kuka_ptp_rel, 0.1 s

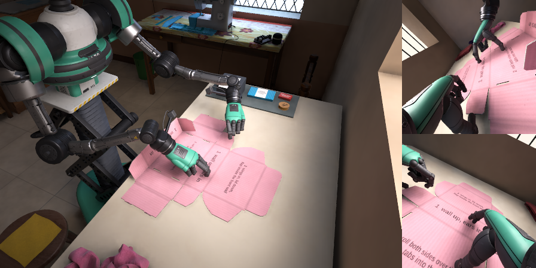R joints 19 12 -20 100 12 -66 29, 542 -95 18, 5 26 -97, 100 -3 5, 96, tips 14 -10 122, 24 104 125, 6 102 125, -10 40 66, -21 39 59. L joints 44 13 -15 56 71 -70 -73, 610 107 22, 12 -29 -95, -33 89 -32, 33, tips 13 -13 108, 16 -78 108, 6 -44 74, -10 -40 66, -22 -39 60. Torso joints 273. Base. Camera 805 -621 697, -30 69 -66, 92 40 0

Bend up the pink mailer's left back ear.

R: PTP_REL {A1 0.02, A2 0.01, A3 0.01, A4 -0.05, A5 0.04, A6 0.02, A7 -0.02}
R: GRIP(82.4)
L: PTP_REL {A1 0.12, A2 -0.07, A3 -0.39, A4 1.34, A5 -0.60, A6 -0.27, A7 1.68}
L: GRIP(29.3)
L: SET_thumb({thumb_x -0.6, thumb_y -1.0, thumb_z 0.5})
L: SET_index({index_x 0.4, index_y 1.7, index_z -0.5})
